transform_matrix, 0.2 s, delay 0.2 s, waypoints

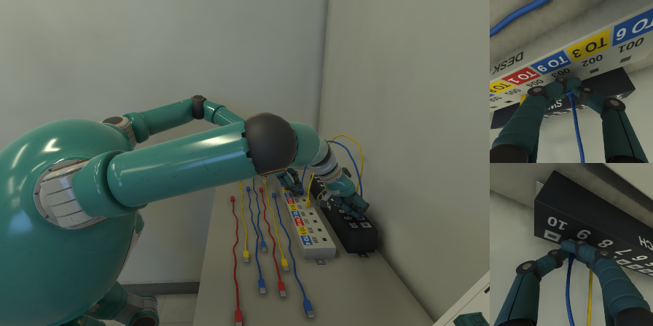R 729 -181 92, 60 -7 -80, -16 97 -20, 0, tips 0 -9 143, 12 -7 141, -12 12 147. L 687 77 59, 58 -25 -78, 62 75 22, 0, tips 0 8 143, 12 6 141, -12 -14 147. Base. Camera 226 -723 479, 29 90 -33, 95 -31 -1
right matrix: -0.786 -0.160 0.598 0.729 -0.249 0.966 -0.070 -0.181 -0.566 -0.204 -0.799 0.092; gripper: 0.000; thumb: 0.000 -0.009 0.143; index: 0.012 -0.007 0.141; middle: -0.012 0.012 0.147
left matrix: -0.530 0.623 0.576 0.687 0.614 0.750 -0.246 0.077 -0.585 0.223 -0.779 0.059; gripper: 0.000; thumb: 0.000 0.008 0.143; index: 0.012 0.006 0.141; middle: -0.012 -0.014 0.147
base: 0.000 0.000 0.000

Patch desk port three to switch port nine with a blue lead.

right matrix: -0.795 -0.158 0.586 0.728 -0.245 0.967 -0.073 -0.182 -0.555 -0.201 -0.807 0.092; thumb: 0.000 0.018 0.125; index: 0.012 -0.019 0.132; middle: -0.012 -0.018 0.132
left matrix: -0.537 0.622 0.570 0.687 0.617 0.750 -0.237 0.077 -0.575 0.224 -0.787 0.058; thumb: 0.000 -0.021 0.125; index: 0.012 0.017 0.133; middle: -0.012 0.016 0.132
base: -0.001 0.000 -0.001
